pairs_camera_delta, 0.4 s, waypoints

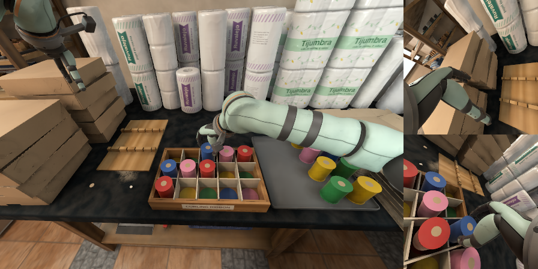R 21 47 493, 5 76 65, -68 -46 58, 41, tips 13 13 104, 17 67 105, 4 67 105. L -336 -140 409, 5 76 65, 72 43 -55, 81, tips 12 10 103, 18 -89 104, 3 -90 105. Base. Head 14 29. Camera 447, -5 -75 -66

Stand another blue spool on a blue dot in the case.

R: position x=+0 y=+12 z=+10 grip=+1 thumb thumb_x=+0 thumb_y=-1 thumb_z=+0 index index_x=+0 index_y=+1 index_z=+0 middle middle_x=+0 middle_y=+1 middle_z=+0 | L: position x=+0 y=+0 z=+0 thumb thumb_x=+0 thumb_y=+0 thumb_z=+0 index index_x=+0 index_y=+0 index_z=+0 middle middle_x=+0 middle_y=+0 middle_z=+0 | base forward=+0 left=+0 turn_left=+0.0
